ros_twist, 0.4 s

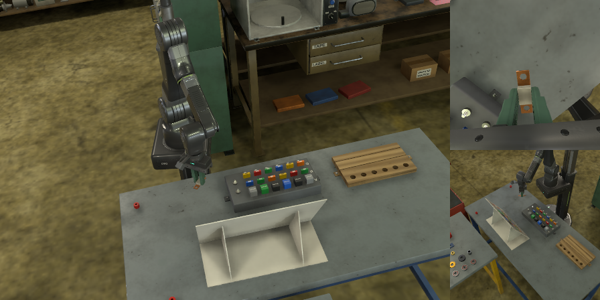R 445 121 120, 0 -1 -100, -47 -89 0, 18. Base. Camera 1804 365 1406, -76 -7 -64, -2 100 -9

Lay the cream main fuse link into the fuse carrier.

twist: {linear: {x: -0.019, y: 0.132, z: -0.001}, angular: {x: 0.01, y: -0.01, z: 0.66}}
gripper: {position: 0.000}
cmd_vel: {linear: {x: 0.000, y: 0.000}, angular: {z: 0.000}}
